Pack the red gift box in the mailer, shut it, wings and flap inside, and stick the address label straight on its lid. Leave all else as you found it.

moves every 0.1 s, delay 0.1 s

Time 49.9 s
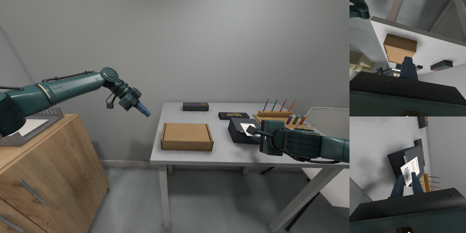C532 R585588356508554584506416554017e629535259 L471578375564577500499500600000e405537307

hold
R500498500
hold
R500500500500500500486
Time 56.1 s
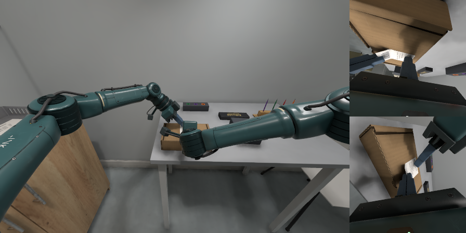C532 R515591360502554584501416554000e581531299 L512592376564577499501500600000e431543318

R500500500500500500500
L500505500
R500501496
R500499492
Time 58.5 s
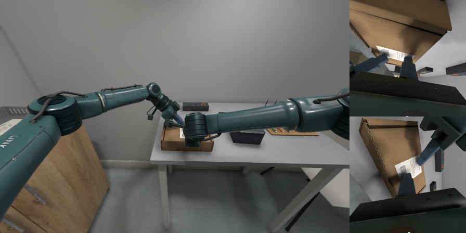C532 R518592361501570572502428570000e584529298 L512592376564576499501500600000e430543318

hold
hold
R500497497 L500498500
R501488497498500500510 L499489500500500500510
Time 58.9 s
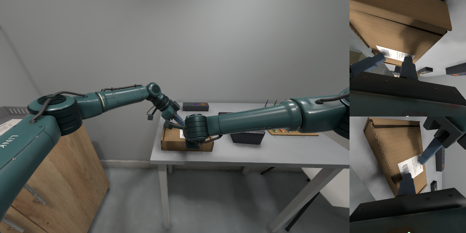C532 R518592359502570572502428570000e584529298 L512592376564576499501500600000e430543318

R506478497 L494478498500500500500
R512473496500500500528 L486473495500500500528e486481495
R520474495 L479473493e479482493
R526476495500500500531 L474476491500500500531e474487491
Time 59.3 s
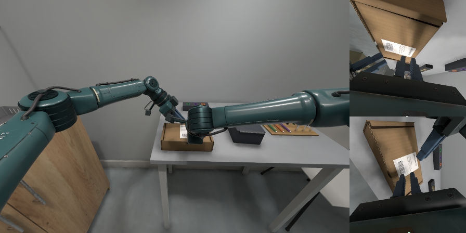C532 R520585358501571571502429571019e587525295 L509585374564577499501500600019e427538316

R528477494 L471477490e472490489
R528477494500500500532 L470477490500500500533e473490488
R529477493 L470477490e475489487
R528478493500500499525e523489478 L472478490500500500525
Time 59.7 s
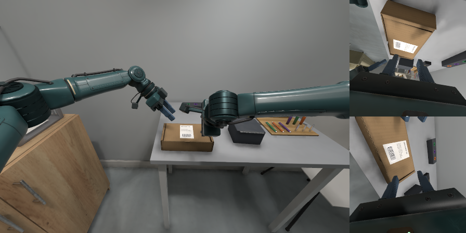C532 R532574355501571571502429571055e598520288 L497574370564577500501500600055e416533312

R523482495e517491482 L477482491
R517486497e513495487 L483487494
R509493499e507498493 L491493497
R503498500 L497498499
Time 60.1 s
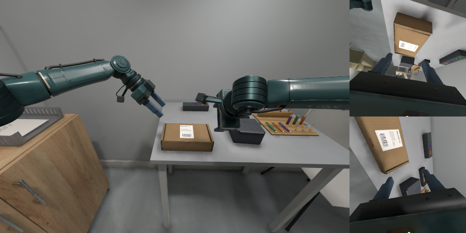C532 R542566353501571571501429571080e607517280 L487566367564576500501500600080e408530307

R500501500
hold
hold
hold
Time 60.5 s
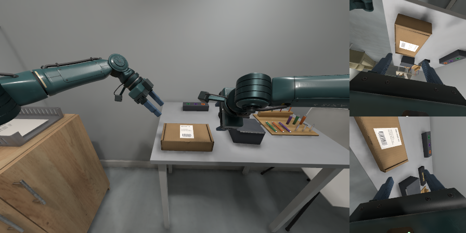C532 R543566353502571571502429571080e607516279 L486566366564576500501500600080e407530306

hold
hold
hold
hold
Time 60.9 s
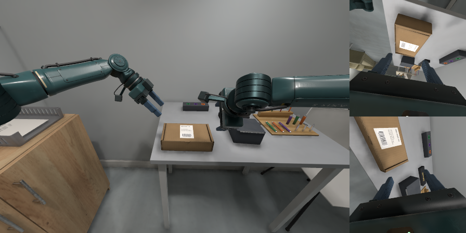C532 R542566353502571571502429571080e607516279 L486566366564576499501500600080e407530306

done
